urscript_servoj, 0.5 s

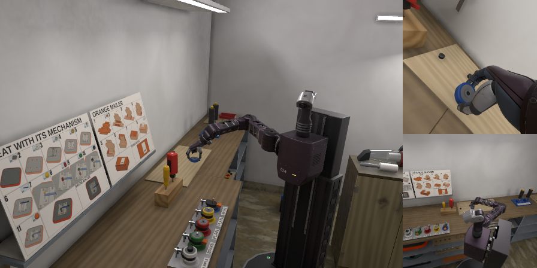R joints 87 122 -91 119 62 -61 52, 264 -544 101, 0 0 -100, 69 -72 0, 42, tips 13 12 105, 20 66 105, 5 67 105, -8 35 47, -18 35 43. Torso joints 558. Base. Camera 1326 761 817, -61 -72 -32, -77 64 4
servoj([1.5189, 2.1315, -1.5810, 2.0814, 1.0747, -1.0676, 0.9024])
rq_move(122)
set_thumb([0.013, 0.012, 0.105])
set_index([0.020, 0.066, 0.105])
set_middle([0.005, 0.067, 0.105])
set_ring([-0.008, 0.035, 0.047])
set_little([-0.018, 0.035, 0.043])
set_torso([0.558])
set_base([0.000, 0.000, 0.0000])

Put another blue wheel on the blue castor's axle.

servoj([1.5319, 1.9092, -1.5235, 2.2754, 1.0589, -1.1921, 1.0038])
rq_move(168)
set_thumb([0.015, 0.034, 0.100])
set_index([0.019, 0.055, 0.103])
set_middle([0.005, 0.054, 0.102])
set_ring([-0.009, 0.035, 0.047])
set_little([-0.018, 0.034, 0.044])
